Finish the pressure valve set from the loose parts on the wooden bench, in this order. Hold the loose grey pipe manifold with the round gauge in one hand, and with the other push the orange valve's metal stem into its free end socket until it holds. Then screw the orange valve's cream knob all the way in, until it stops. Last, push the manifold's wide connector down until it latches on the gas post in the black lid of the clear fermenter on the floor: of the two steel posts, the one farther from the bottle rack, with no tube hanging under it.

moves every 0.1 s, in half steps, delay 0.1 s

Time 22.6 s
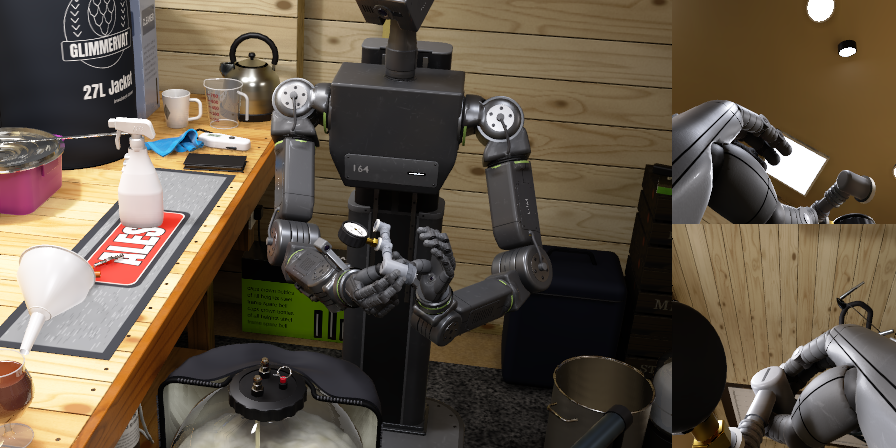C525 R529661550570434472477517404019t514524604i519554606m505555605r492536547l482535543e486703655 L535663577429441463433574510046t512490604i518431605m503431605r490431602l477429592e600711648

hold
hold
R496498503 L500498504
R495498502
L499496506
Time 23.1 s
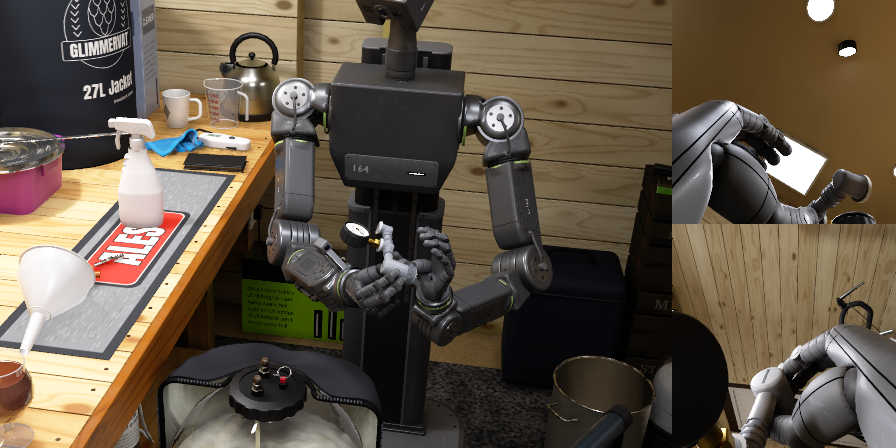C525 R528661550570434472477517404019t513524604i520554606m505556605r492536547l482535543e486703655 L535663577429441463433574510046t512490604i518431605m503431605r490431602l477429592e600711648

hold
hold
hold
L499498502499500497500
L497498501498498492500
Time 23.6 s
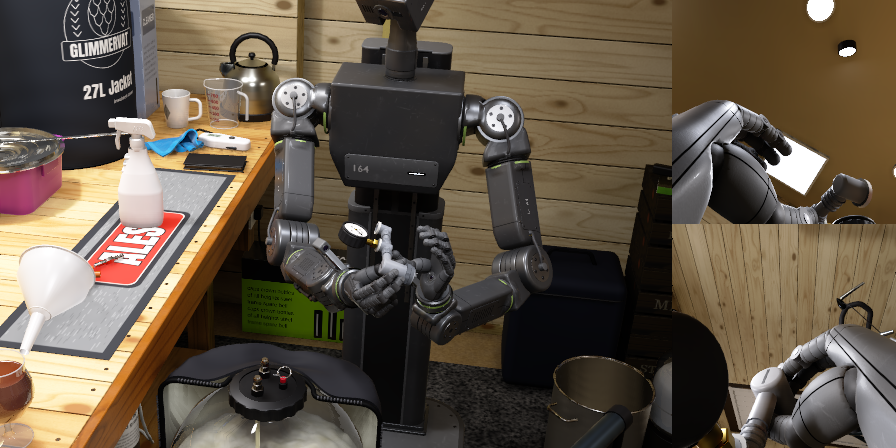C525 R528661550570434472477517404019t513524604i520554606m505556605r492536547l482535543e486703655 L535663577429441463433574510046t512490604i518431605m503431605r490431602l477429592e600711648

L496496500497498485500
L496494500495498475500
L494490499494496468500
L492488498494496460500
L486486497492496460500
